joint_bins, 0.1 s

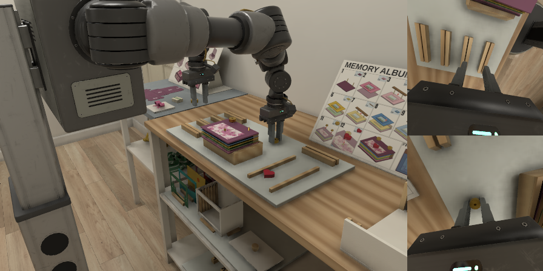R joints 86 -3 -123 50 -62 17 59, 622 -81 30, 0 0 -100, -100 0 0, 23. L joints 99 24 -112 111 -70 1 86, 479 173 133, 0 0 -100, -100 -1 0, 36. Torso joints 786. Base. Camera -115 -812 512, 47 78 -41, 84 -54 -5

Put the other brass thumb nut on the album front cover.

128 128 128 129 128 128 128 0 128 128 128 128 128 128 128 85 128 128 128 128
